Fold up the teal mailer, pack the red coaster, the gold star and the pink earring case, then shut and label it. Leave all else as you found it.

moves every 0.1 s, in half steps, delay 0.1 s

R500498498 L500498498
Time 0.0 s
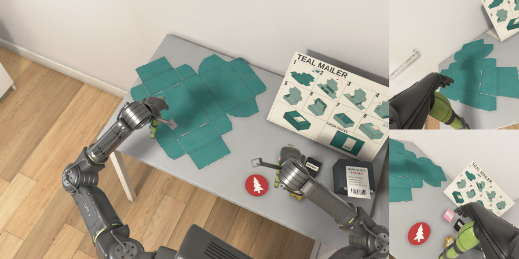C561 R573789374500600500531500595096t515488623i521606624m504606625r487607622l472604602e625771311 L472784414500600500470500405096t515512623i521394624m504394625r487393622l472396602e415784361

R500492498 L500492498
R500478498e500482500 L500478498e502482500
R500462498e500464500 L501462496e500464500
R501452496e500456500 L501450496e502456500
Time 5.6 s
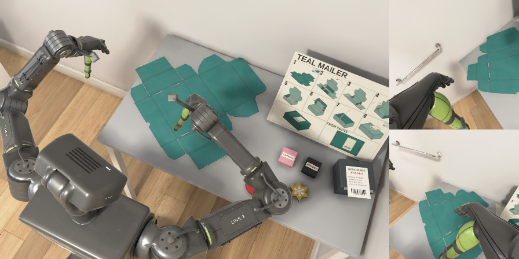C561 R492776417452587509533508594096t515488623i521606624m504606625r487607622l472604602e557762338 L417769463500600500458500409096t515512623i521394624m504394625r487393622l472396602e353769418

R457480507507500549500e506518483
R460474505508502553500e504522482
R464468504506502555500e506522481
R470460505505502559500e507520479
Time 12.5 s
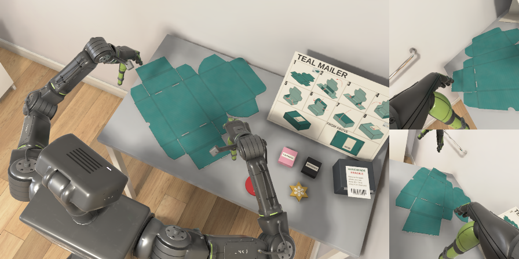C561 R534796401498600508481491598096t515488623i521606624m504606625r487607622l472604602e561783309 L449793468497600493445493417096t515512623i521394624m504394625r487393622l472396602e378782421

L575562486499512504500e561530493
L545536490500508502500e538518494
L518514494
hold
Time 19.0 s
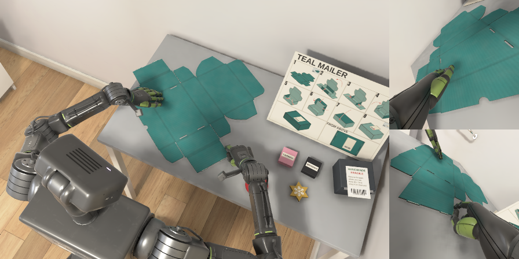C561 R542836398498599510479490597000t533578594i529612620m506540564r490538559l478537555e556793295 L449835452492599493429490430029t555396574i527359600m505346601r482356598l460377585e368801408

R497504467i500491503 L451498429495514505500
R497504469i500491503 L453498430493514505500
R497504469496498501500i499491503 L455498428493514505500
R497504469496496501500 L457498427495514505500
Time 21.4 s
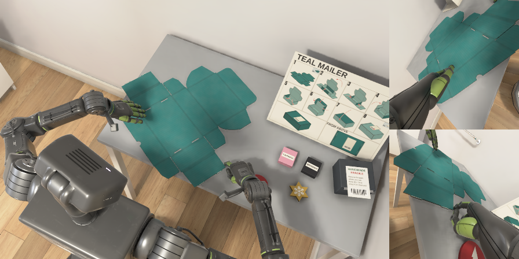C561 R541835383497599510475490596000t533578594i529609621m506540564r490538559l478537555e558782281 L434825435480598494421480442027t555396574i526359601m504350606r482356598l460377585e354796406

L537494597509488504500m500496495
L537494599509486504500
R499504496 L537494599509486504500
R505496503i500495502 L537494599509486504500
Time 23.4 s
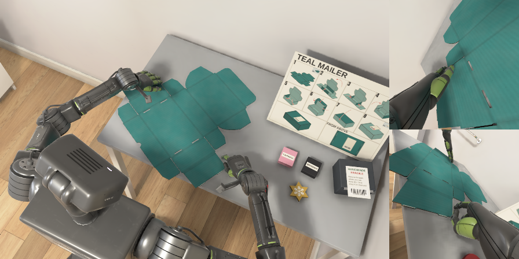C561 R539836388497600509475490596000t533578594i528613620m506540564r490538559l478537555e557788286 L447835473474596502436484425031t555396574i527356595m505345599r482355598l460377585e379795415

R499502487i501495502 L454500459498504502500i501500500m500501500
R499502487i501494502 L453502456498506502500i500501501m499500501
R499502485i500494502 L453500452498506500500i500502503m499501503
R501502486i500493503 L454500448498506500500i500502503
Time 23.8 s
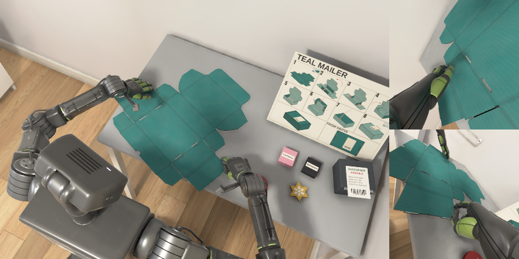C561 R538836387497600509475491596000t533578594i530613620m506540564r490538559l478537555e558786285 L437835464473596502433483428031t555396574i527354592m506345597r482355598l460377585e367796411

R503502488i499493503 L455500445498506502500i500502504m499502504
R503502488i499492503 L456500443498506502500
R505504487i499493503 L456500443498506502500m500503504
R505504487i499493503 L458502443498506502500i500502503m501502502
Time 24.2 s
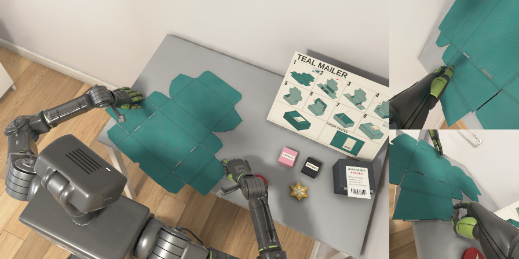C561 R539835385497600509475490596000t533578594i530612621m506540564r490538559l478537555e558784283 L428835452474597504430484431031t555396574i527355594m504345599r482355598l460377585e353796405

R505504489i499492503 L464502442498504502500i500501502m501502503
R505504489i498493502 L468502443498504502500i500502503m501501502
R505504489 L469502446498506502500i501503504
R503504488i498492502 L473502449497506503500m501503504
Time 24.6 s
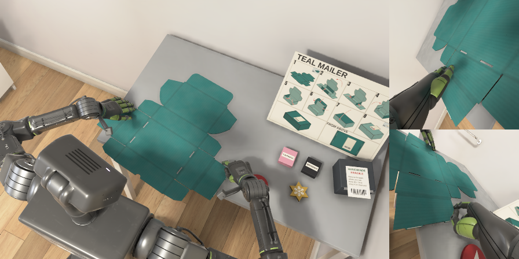C561 R539835383497600509475490596000t533578594i530612621m506540564r490538559l478537555e558783281 L420835440475597505427484434031t555396574i526355595m504345600r482355598l460377585e342793399

R505504489i498491503 L476502451497504503500i501504504
R504504491i499491503 L481502457498504502500m501504504
R504504493 L488502473m501503503
Ri499491503 Li501503503
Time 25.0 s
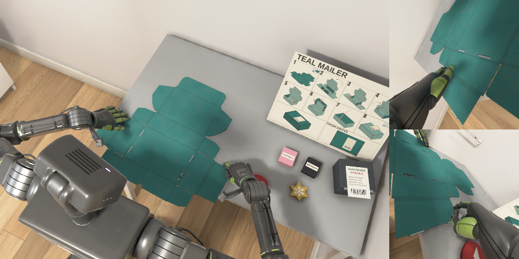C561 R540835382497600509475490596000t533578594i529611621m506540564r490538559l478537555e559781280 L415835430475597506425484436030t555396574i526357597m504347602r482355598l460377585e334788395

Li501503504
hold
L498504500i501503503m502502502
L495504495492500498500i501502502
L492502490487498495500
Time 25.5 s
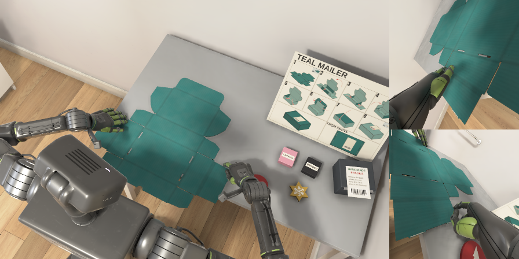C561 R540835382497600510475490596000t533578594i529610621m506540564r490538559l478537555e559781280 L414835429475597506424484437029t555396574i527357598m504347602r482355598l460377585e333788394

Ri498492503 L491502488485496493500
L491502488484496490500
L489502487484496490500
L489500487484496490500i500501501
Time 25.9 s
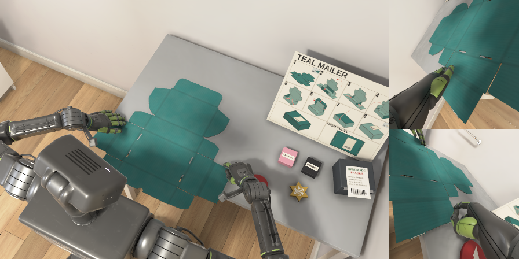C561 R540835382497599510475490596000t533578594i529609622m506540564r490538559l478537555e559781280 L413835426482598497424484437029t555396574i527358598m505346601r482355598l460377585e329783392

Ri499493502 Lm500503504
L498500498494500499500i499499500
Li499498498
L500502500
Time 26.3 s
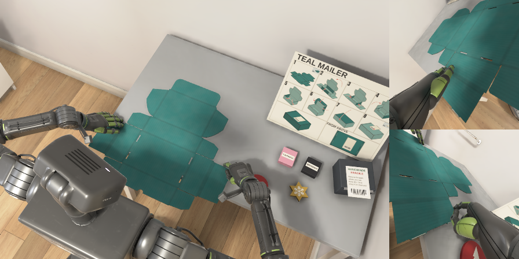C561 R540835382497600510474490596000t533578594i529609622m506540564r490538559l478537555e559781280 L411834424487599490424484437029t555396574i527358598m505346601r482355598l460377585e327780391

R501504496 L500500500i500498497
R501492496 L505480497502504500500i500498497m500504504
R501478496i499494502 L510454494507508497500i500500499
R502468500500498500500 L518460492512516492500m500500501
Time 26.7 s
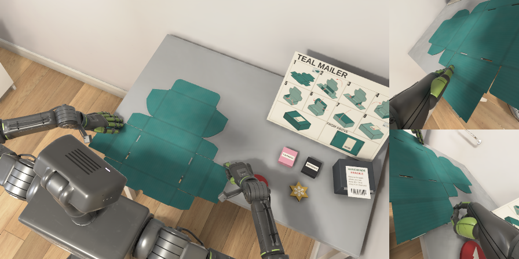C561 R540835381497600509475491596000t533578594i528607622m506540564r490538559l478537555e559781280 L412833424487599490423484438028t555396574i526358599m505348604r482355598l460377585e326779391

R503466507504496501500i501503499 L527486488517522488500i500500499m500497497
R505476515508494502500i501506498 L530504484518524486500i500500499
R507488522509494504500 L530510486518526486500i501496495m500498497
R508496527511492507500 L530512486520526484500m500497496
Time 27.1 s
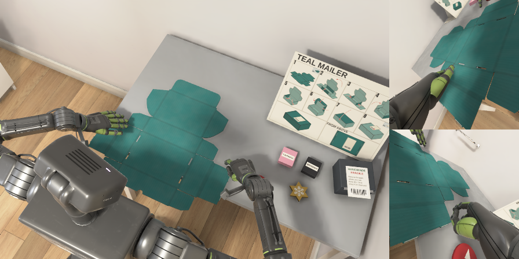C561 R541829383496599511472488595000t533578594i528606623m506540564r490538559l478537555e559779281 L417829422495600503414497449026t555396574i526362603m505349605r482355598l460377585e325777390

R508500527511490505500 L530512484520524484500m500497496e495502493
R507502524511492505500i500501500 L530512484520524484500i500496495
R507502524511492505500 L530512486520526484500
R509502525511492505500 L528514484520526486500
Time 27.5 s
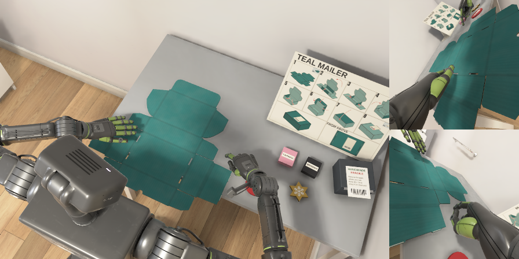C561 R543829389491598519467479592000t533578594i529609621m506540564r490538559l478537555e559784284 L425831419508598518406514467027t555396574i527360601m505349606r482355598l460377585e324779388

R506502526511492505500 L530514484520524486500
R506502526511492505500 L530514486520524484500
R507504524511492505500 L527514488520526484500
R509504525511492505500 L528514486520526486500
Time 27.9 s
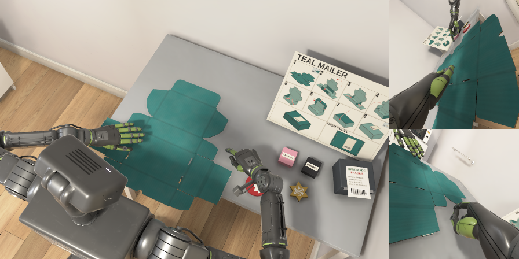C561 R544829395486595526462470587000t533578594i529610622m506540564r490538559l478537555e557789288 L432835416523593530404528489027t555396574i526359601m505349606r482355598l460377585e325783386

R509502525511492505500 L530514486520524486500
R507502524511492505500 L529520488518524486500
R507504524511490505500 L527526490518524486500
R508504527511490505500 L516534491512516491500
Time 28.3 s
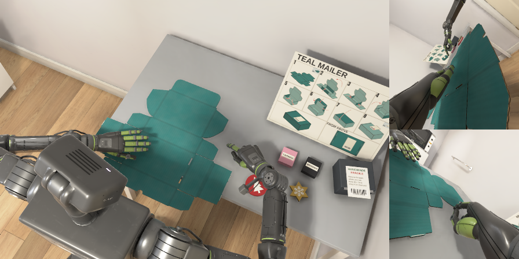C561 R546830401481592533458462582000t533578594i529610622m506540564r490538559l478537555e554795293 L439838414539584536408538512027t555396574i526359601m505349606r482355598l460377585e327786387

R508504527511492505500 L507538495505508497500
R507504524511492505500 L503538497
R507502522511492505500 L500536498t501500500
R505500515 L498528500
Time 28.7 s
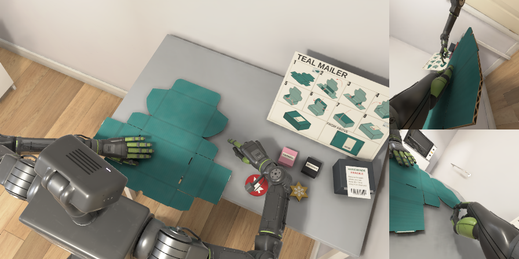C561 R548831407475588540453453575000t533578594i529610622m506540564r490538559l478537555e551801300 L442846413546580538411541522025t553395573i526359600m505349606r482355598l460377585e330789389

R501500506502498502500 Lt504502502
Li504500499
Lt506504503
Lt505504504i505500499m501497496
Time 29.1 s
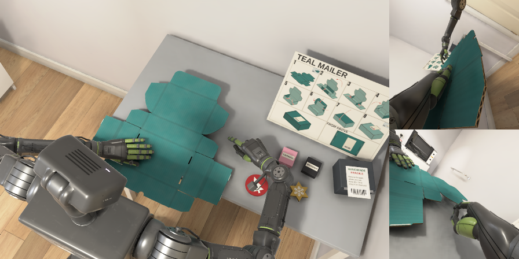C561 R548831409472587542453450572000t533578594i529610622m506540564r490538559l478537555e550802303 L442847412549579536413544522026t551393572i524356597m504348605r482355598l460377585e330790389

L495514503505498507500t506505504i505500499
Lt508505504i505500498m501497495
R502500502 Lt509506505i506501498m501497495
R502500502 Lt507505505i505504502m501497495
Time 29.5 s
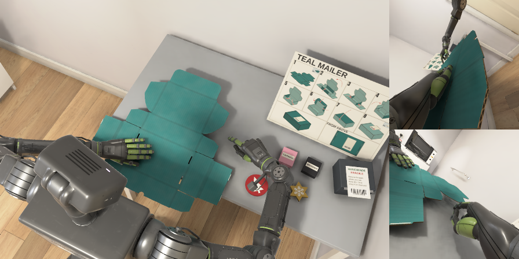C561 R548832409472587542453450573000t533578594i529610622m506540564r490538559l478537555e550802303 L442847413549579537413544522027t552394572i525356596m504347603r482355598l460377585e330790389

Lt509506504i505502500m501498495
Li503501500m501498495
Lt509506504m501498495
Lt509507504i502502502m500501499
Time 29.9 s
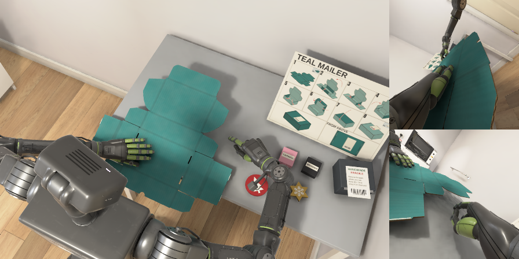C561 R548832409472587542453450573000t533578594i529610622m506540564r490538559l478537555e550802304 L443847413549579537413544521030t553395574i528355593m505344598r482355597l460377585e330790389

Lt510507504i501503504m500500501
Lt509507504m499500502
R487500511500498500500 Lt508506504i501503505m499500502
R463504535500494500500 Lt509506503m500503505r500502502
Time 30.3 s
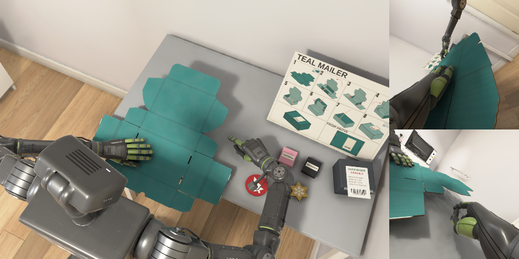C561 R548832409472587542453450573000t533578594i529610622m506540564r490538559l478537555e550802304 L443847413549579537413544521032t555396574i528355593m505343597r482354596l460377585e330790388

R446506549500490500500e489506547 Li501504505m500502503
R439502552500488498500 Li500505505m500503504r501502502
R439498550500488498500 L496514501495500511500i500503503r501502502
R437498549500488500500 L495512497483500519500i500504505m500503504r501502503
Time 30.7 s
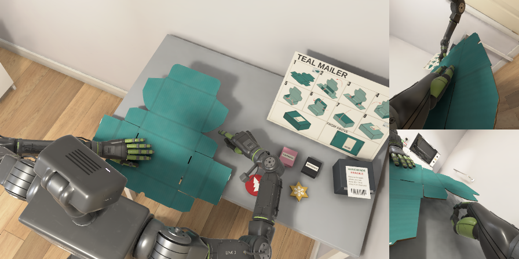C561 R538833418470587540448450569000t533578594i529610622m506540564r490538559l478537555e548803313 L443847412549579537413544522033t556397575i528355594m504344599r482355597l460377585e330790388

R448498537502490500500 L493510494474500523500m500503504
R468496521502494500500 L492510492470500522500t506504502i500504506
R482494508502496502500 L492510490470502524500i500504505m501503503
R487492503502496502500i501502499 L491510488469502526500t500501501i501505505m502503503r501502503
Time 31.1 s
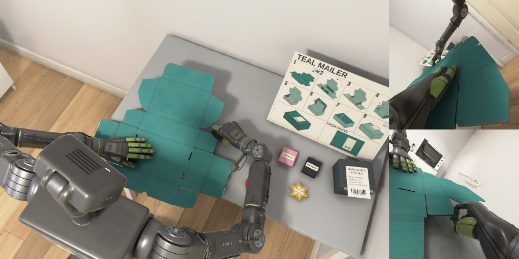C561 R527833426467587538443450565000t533578594i528608622m506540564r490538559l478537555e544805321 L442847411542588521410540514036t562401576i527355595m503344599r482354597l460377585e333782398

R487490503502496500500 L491510488468502525500t499499499i501505505e535446553
R485490503 L490512490467502527500t497496498i501505506m503507507r501503503
R482484496502492500500i502503498 L490512491474504525500t496496498m504506507
R477468482502478502500 L490514491483504519500t497497498r501505506l500501502
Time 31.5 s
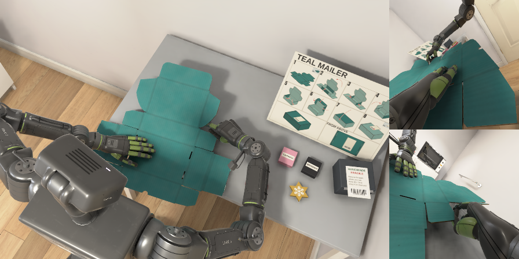C561 R525832427466586537442449563000t533578595i528607623m506540564r490538559l478537555e544805323 L441847408533594501406533506036t562401576i527356596m503343598r482352594l460376584e339770408

R474456471502468502500i502505497 Lt494497499m503508509e515494514
R469460466500464498500 Lm503506507r500506506
R467472466497464493500i504510496 L491516496495506513500m504507508r500506506
R462486469494464490500i505511496 Lm504507508r500504503l500499498
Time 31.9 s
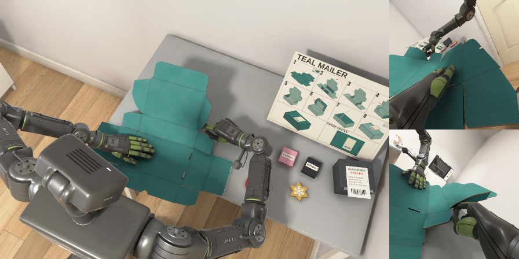C561 R520825422459586531431449551000t533578595i526604623m506540564r490538559l478537555e545803325 L441847408531595496405531504030t557397574i527357597m503346600r483355597l460377585e339770408

R458500470493466486500i505511496
R452508468492470482500i506509497 Li499503503r499503502
R452510460492478482500e509490498 Lr499503502l500499499
R456508451493492484500t499500501i504503499 Li499503502m503507508r498503501
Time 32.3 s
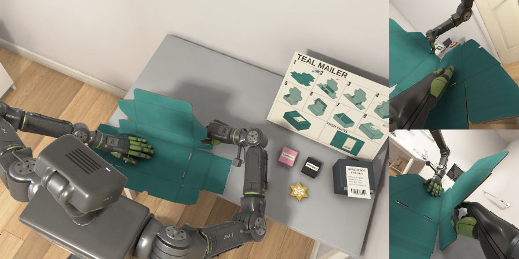C561 R512824416461591517417458535000t533578594i529614619m506540564r490538559l478537555e546800329 L440846407531595496405531504029t555396574i528358598m504346601r483355598l460378587e339770408

R455512445495504487500i504501499 Li499502502r498502500l500498498
R453520446494508488500i505500499 Lm503507508r498501499l500498498
R459522456495508493500i505499500 Li499502502r499503501
R471516475497504495500t501504496i506499500
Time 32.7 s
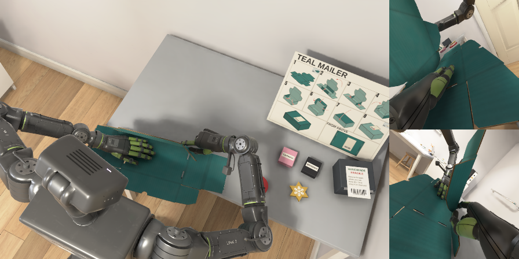C561 R506826405470594514414467538000t532575598i528615619m506540564r490538559l478537555e549800320 L440847407531595495405531504030t555396574i527357597m506345601r482355596l460376585e339770408

Rt501505494i506499500 Lm500507508r500502501
Ri506498501 Li498503504l500501500
Rt502506493i507498501 Lm499507508r500502502
Rt503507492i507497501 Lm499507508r500502503l500501501
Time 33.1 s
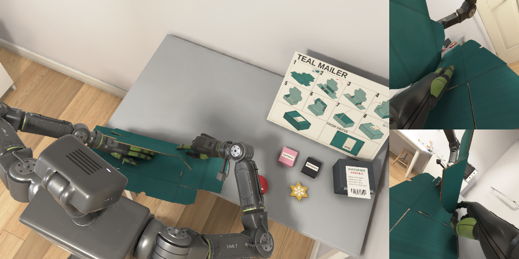C561 R504827403472595515414468540000t531574599i527614619m506540564r490538559l478537555e550800316 L440847407531595495405531505030t555396574i527357597m507345600r482356595l460376584e339771408

Rt503507491i507495501 Li499502503m499507508l500501501
Rt503508490i507495502 Lm498507508r501502504
Rt503508489i507494502 Ll499500500
Rt502509489 Li499502502m498508508r501502504
